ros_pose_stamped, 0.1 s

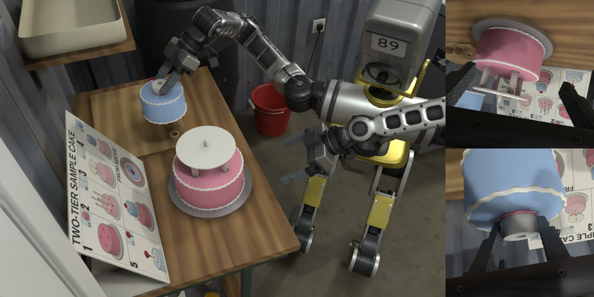R 258 -562 266, 53 -47 -70, 66 75 -1, 45. L 301 -180 156, 20 -75 -63, 96 29 -4, 110. Base. Camera 930 -42 862, -62 -32 -72, -42 91 -4
right_pose: {position: {x: 0.2585, y: -0.5620, z: 0.2657}, orientation: {x: 0.322, y: 0.865, z: -0.137, w: 0.359}}
right_gripper: {position: 0.0453}
left_pose: {position: {x: 0.3010, y: -0.1801, z: 0.1557}, orientation: {x: 0.531, y: 0.731, z: -0.270, w: 0.334}}
left_gripper: {position: 0.1100}
base: {forward: 0.0000, left: 0.0000, turn_left: 0.000}

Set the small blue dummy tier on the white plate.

right_pose: {position: {x: 0.2818, y: -0.5096, z: 0.2794}, orientation: {x: 0.321, y: 0.865, z: -0.134, w: 0.361}}
right_gripper: {position: 0.0351}
left_pose: {position: {x: 0.3013, y: -0.1797, z: 0.1558}, orientation: {x: 0.531, y: 0.731, z: -0.271, w: 0.333}}
base: {forward: -0.0001, left: 0.0000, turn_left: 0.000}
